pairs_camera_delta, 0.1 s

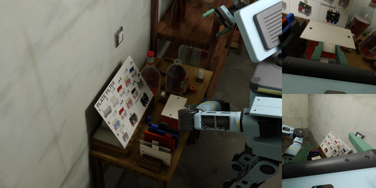R 350 -344 1711, -81 47 -36, -56 -81 20, 110. L 250 86 1896, -85 3 52, 38 -66 65, 35. Base. Camera 1544, 0 -71 -71

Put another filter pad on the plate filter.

R: position x=+0 y=+0 z=+0 | L: position x=+0 y=+2 z=+2 rotation rx=+0.0 ry=+0.0 rz=-0.1 grip=-5
